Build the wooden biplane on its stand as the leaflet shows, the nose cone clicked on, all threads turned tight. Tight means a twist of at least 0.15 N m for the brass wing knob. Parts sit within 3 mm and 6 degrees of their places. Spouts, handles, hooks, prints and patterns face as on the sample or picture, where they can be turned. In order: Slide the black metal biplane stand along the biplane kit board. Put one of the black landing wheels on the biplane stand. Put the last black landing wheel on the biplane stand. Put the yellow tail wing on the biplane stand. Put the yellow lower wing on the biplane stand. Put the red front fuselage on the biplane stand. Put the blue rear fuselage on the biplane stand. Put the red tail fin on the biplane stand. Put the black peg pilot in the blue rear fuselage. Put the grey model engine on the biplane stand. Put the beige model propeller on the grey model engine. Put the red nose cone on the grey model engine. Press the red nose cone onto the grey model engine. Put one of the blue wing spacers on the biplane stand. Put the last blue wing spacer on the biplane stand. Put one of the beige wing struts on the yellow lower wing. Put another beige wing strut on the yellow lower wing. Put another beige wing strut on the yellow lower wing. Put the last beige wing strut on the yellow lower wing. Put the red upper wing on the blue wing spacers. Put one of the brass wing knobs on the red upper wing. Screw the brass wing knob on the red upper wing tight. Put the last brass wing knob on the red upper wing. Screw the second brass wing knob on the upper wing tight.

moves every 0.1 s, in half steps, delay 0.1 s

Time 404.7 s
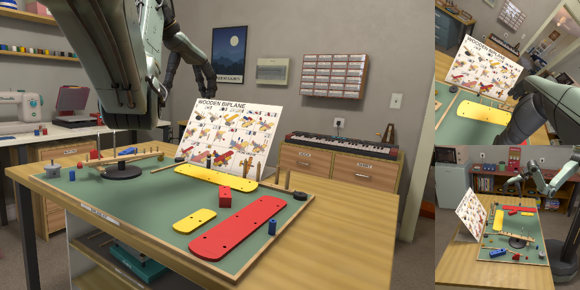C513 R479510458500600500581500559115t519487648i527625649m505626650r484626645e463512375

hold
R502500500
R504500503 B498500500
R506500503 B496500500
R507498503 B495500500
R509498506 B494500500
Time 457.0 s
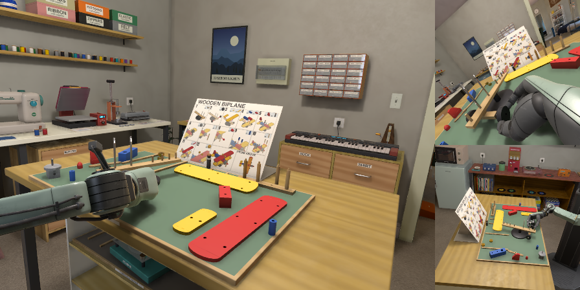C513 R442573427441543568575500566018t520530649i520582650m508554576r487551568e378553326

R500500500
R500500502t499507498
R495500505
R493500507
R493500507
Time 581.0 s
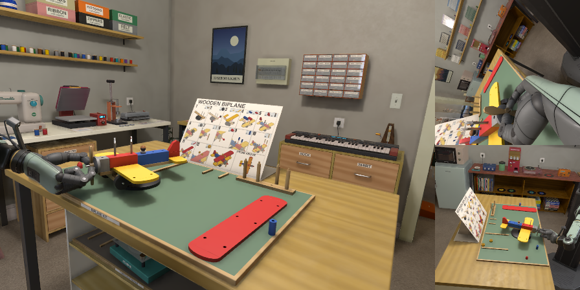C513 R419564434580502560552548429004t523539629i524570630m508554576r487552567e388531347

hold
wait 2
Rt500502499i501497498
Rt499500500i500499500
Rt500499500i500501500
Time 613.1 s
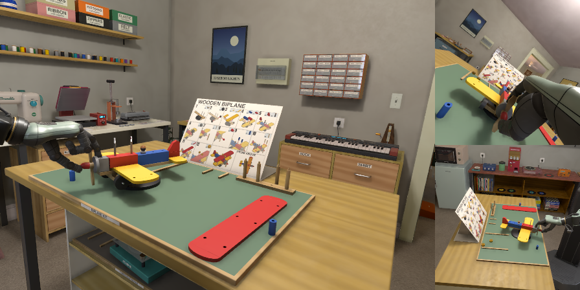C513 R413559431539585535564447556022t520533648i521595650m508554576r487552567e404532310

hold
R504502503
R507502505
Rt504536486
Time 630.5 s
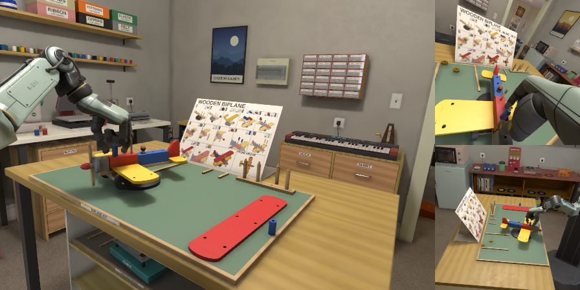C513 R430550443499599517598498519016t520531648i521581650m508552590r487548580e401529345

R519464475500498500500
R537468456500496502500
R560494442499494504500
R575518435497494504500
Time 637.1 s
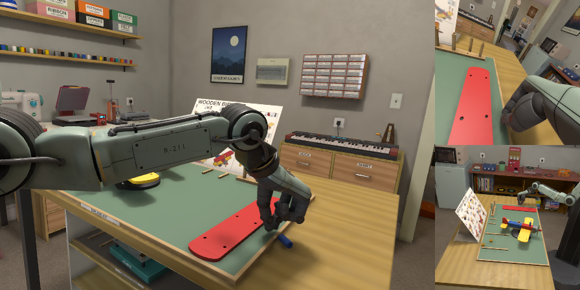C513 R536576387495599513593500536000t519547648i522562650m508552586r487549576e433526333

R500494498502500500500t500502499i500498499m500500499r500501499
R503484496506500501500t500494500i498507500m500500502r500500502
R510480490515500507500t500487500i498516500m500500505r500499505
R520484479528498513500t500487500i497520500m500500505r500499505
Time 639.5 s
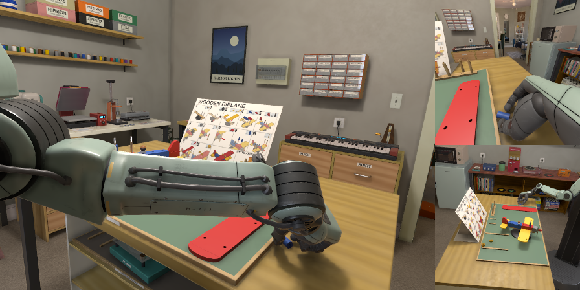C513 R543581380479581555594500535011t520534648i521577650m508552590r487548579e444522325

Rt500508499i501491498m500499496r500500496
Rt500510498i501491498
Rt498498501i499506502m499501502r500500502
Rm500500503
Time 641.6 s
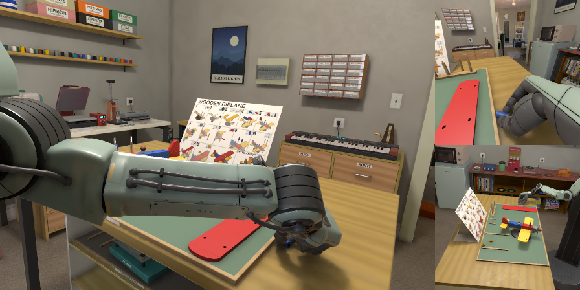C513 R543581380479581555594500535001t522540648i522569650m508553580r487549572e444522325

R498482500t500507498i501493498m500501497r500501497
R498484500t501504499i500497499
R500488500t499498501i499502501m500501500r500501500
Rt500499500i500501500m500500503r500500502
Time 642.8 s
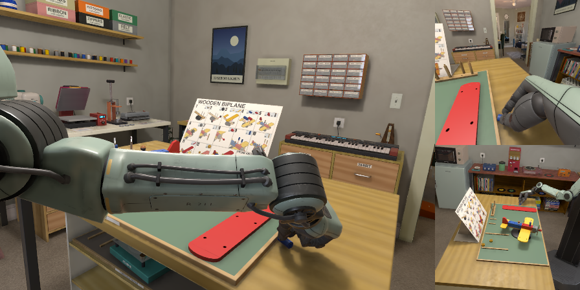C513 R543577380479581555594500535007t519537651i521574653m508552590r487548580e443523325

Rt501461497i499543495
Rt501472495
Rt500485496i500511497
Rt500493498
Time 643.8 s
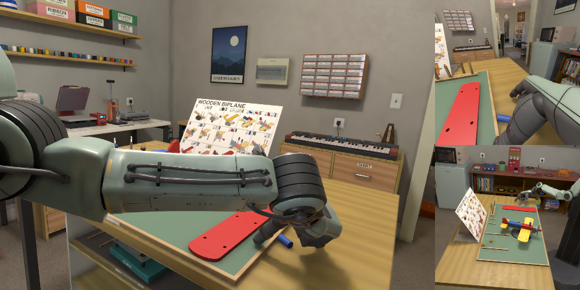C513 R543577380479581555594500535077t520492648i520623649m508552590r487548580e443523325

R500494502496496499500t500511500i500490500
R500494502496494497500t500511500i500491500
R500496502494494497500t500509499i500491500
R500496502493494497500t500510493i500490498
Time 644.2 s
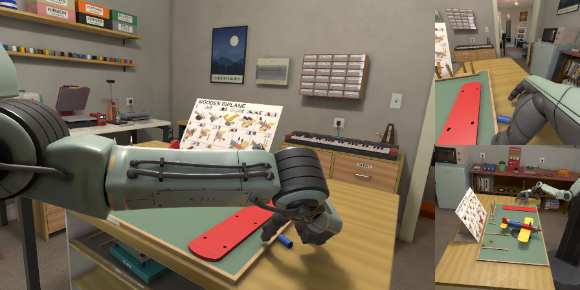C513 R543576380478582553593500538057t520505649i520610650m508552590r487548580e444522325

R499498504493492497500t501511485i500490492
R499500504494490497500t502509484i501490488
R499500504494492497500t502506488i502491485
R499500504493492497500t501506494i502491489
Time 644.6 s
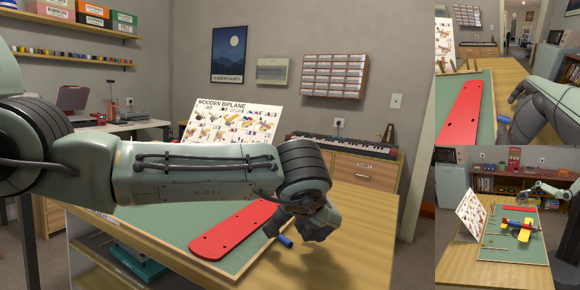C513 R543576381478586547590500544033t522521633i521594639m508552590r487548580e445522326

R499500504493492497500t500508497i501491494
R500500502494494497500t500507499i501491498
R498502502494494497500t499500501i500499499
R498502502494494497500t500498500i500498499m500500498r500500498
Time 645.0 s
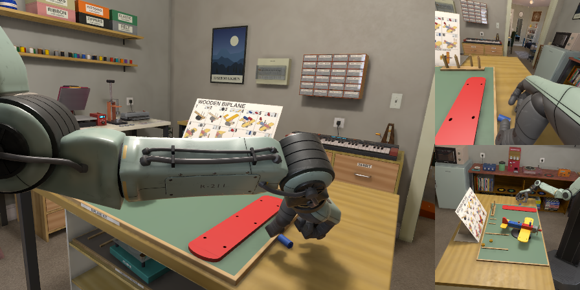C513 R543576381477588541588500548019t522529629i523582631m508552590r487548580e446521327

R500502502496494497500t500496500i500497500m499500500r500500499
R500504502496494497500t501501499m500500501r500500501
R500506502496496497500t500505499m500500501r500500501
R500506500t500505500
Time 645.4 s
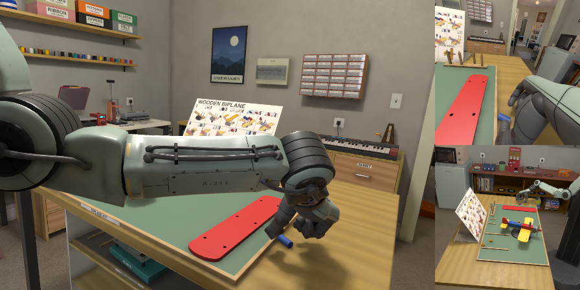C513 R543577381478590537585500552020t522527629i523580631m508552590r487548580e447521327

R500506500498498500500t500504500
R500506500t500500499i500498499m500500499r500500499
R500504500t500499500i500501500m500501500r500500499
R500504500t500499500i500499500m500500501r499500500
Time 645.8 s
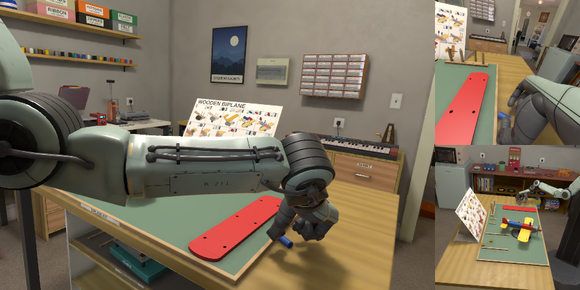C513 R543578381478591536585500553016t522531628i523579630m508552589r487548579e448520328

R500504500t500502500i500498500m500500499r500500499
Rt501505499i501495499m500500496r500500496
R500502500t500502500i500501500m500500501r500500501
Rm500500502r500500502
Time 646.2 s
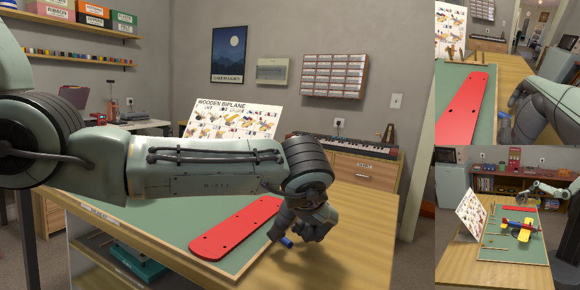C513 R543579381478591536585500553012t523533628i524577630m508553587r486548577e448520328

R500502500
hold
hold
hold
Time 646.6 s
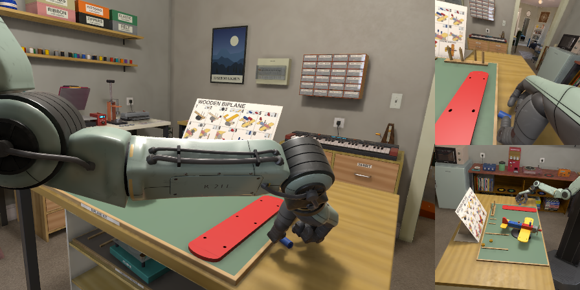C513 R543579381478591536585500553014t522533628i523580630m508552590r486548580e448520328

R498512500
R498522500
R500522500
R500518500
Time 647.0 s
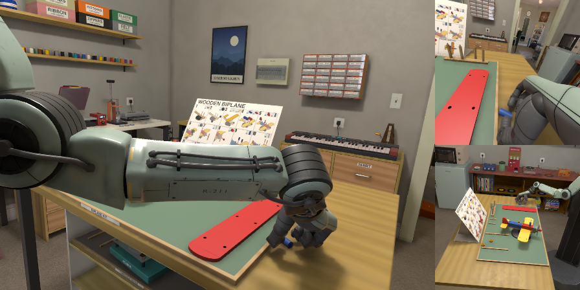C513 R543583381478591536585500553014t522533628i523580630m508552590r486548580e448520328

R500518500
R500516500
R500508500
hold
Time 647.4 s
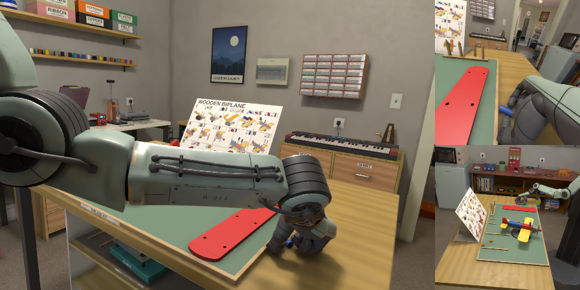C513 R543586381478591536585500553014t523533628i523580630m508552590r486548580e449520328

hold
Rt499503500i500497500
Rt499505500i500495500
hold
Ri501495500
Ri501495500
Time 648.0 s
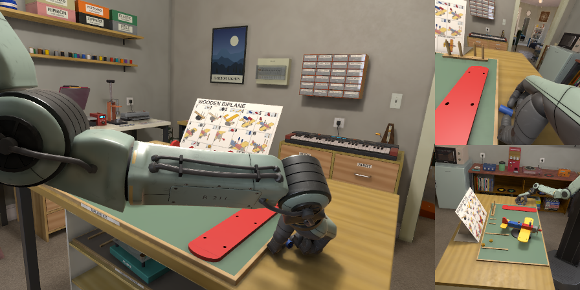C513 R543586381478591536585500553009t522536628i524576630m508552590r486548580e449520328

Ri501495500
Rt500502500i500495500
Rt500503500i500495500
Rt500499500i500500499
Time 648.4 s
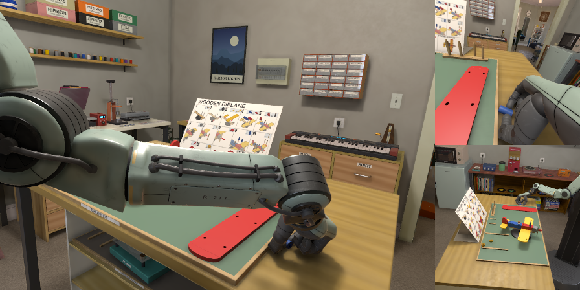C513 R543586381478591536585500553004t522538628i524570631m508552590r486548580e449520328

Rt500501499i500498498m500500498r500500499
Rt500504498i501496497m500499496r500500496
hold
Rt500505499i501495498m500500496r500500496
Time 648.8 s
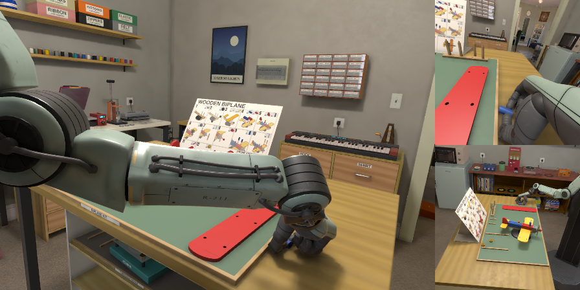C513 R543586381478591536585500553003t523539627i525569630m508552587r486549577e449520328

Rt500505499m500500496r500500497
Ri500496499m500500496r500500497
Ri501495498m500500496r500501497
Rm500500496r500501497
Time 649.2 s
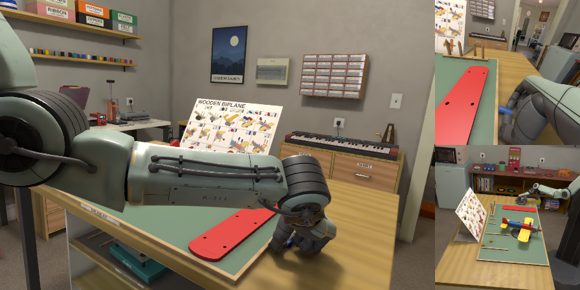C513 R543586381478591536585500553002t523539627i524568630m508552582r486549573e449520328

R500498502t500506499m500500496r500501497
R498490502m500501497r500501497
R498482500t501504499m500501498
R498480500t501502499i500497499m500502499r500502499
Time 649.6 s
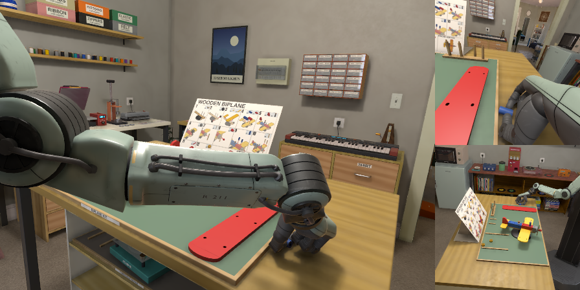C513 R543585381478591536585500553002t522540628i525568630m508552577r486550569e449520328

R500484500m500501501r500501501
R502490500i500498499m500500503r500500502
Rr500499502
R500500500m500499502r500499502
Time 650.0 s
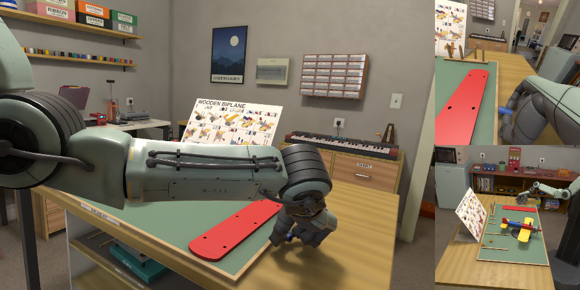C513 R543582381478591536585500553003t522539628i524569630m508553579r486551570e448520328

hold
hold
R498486502
R493472505500498498500
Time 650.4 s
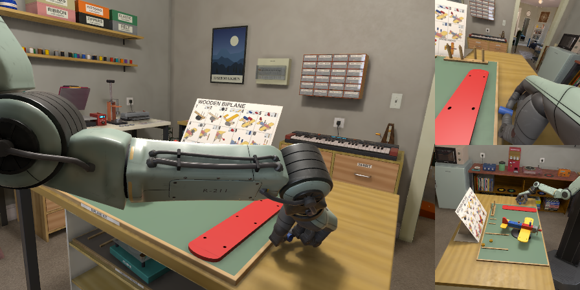C513 R542581381478591536585500553003t522539628i524569630m508553580r486550571e448520328

R479458514500492492500
R463450526499486484500
R449448535498480477500m500500501
R439450541499476473500t501504499i501496499m500501500
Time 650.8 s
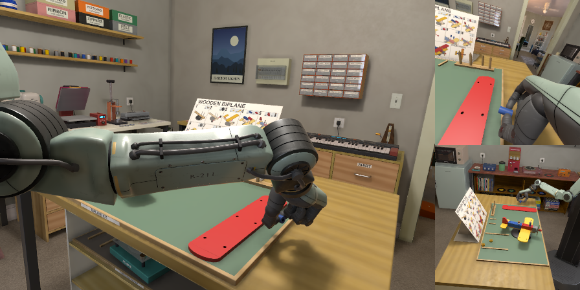C513 R535570386485593533579491561003t522539628i524569630m508553580r486550571e439524328

R437454545499474471500m500501499r500500499
R434460547499474471500t501505498i501495498m500501497r500501498
R434462547500474469500r500501497
R433464544500472469500t501506498i501494497m500500498
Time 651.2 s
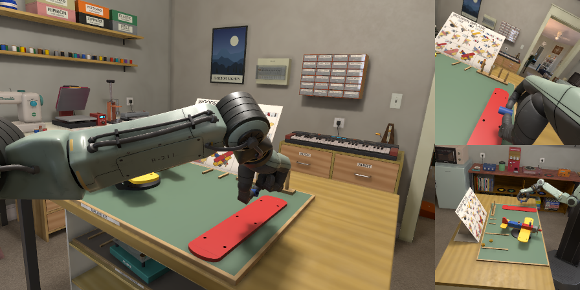C513 R522561396502595530561476575003t522539628i525568631m508554578r486551569e425529328

R433466544499472471500m500500498
R432468546501474472500t501507498r500501499
R432470546501474472500
R433470544500472469500
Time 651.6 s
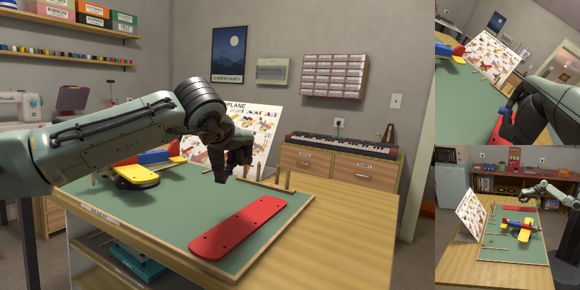C513 R507553407517594531538465586002t522540628i525568631m508554576r486552568e415531327

R435470545500472469500
R435472545500474469500
R433474544499474471500
R433474544499474471500
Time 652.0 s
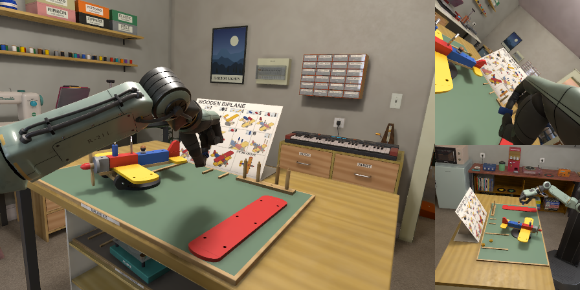C513 R493547417533588535510460591002t522540628i525568631m508554576r486552568e407532324

R435474545500472469500
R435476545500472469500
R435476545500472469500
R433478544500472469500
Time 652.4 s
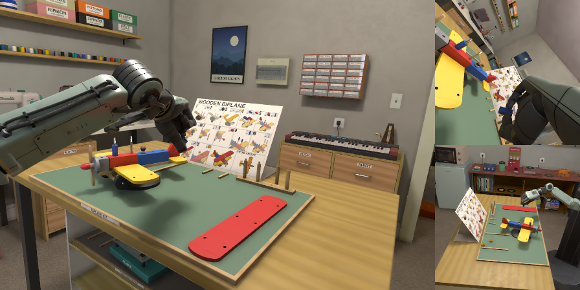C513 R479541427546579542481463591002t522540628i525568631m508554576r486552568e402532322

R433480544500474469500
R435480545500474469500
R435480545499472471500
R435484543499472471500
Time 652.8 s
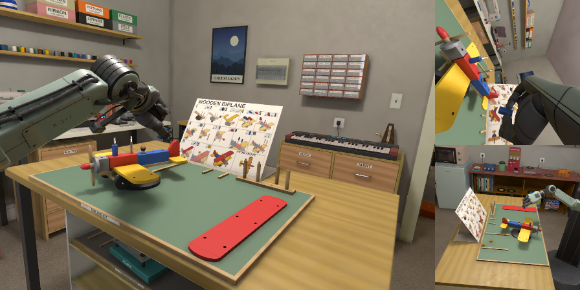C513 R465535438554567551455472585002t522540628i525568631m508554576r486552568e401532321

R435486543500472469500
R435488545500472469500
R435490545498472469500
R437496543498472469500
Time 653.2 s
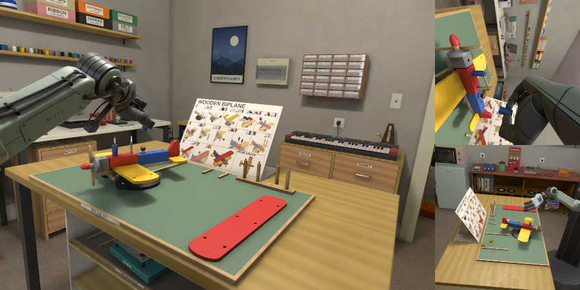C513 R452533447557556560436484575002t522540628i525568631m508554576r486552568e401532321

R446506537499476473500
R458516529500482480500
R474520518500488490500
R491522506501494496500t501504498i500496498
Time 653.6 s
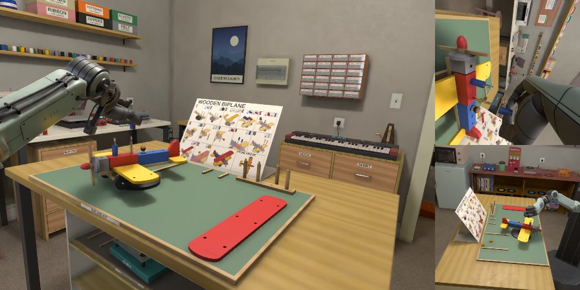C513 R441534455557546569423499564002t522540628i525568631m508554576r486552568e402532323

R498518502
R500512500t501503499i500497499m500500502r500499501
Rm500499503r500498503
Rm500499503
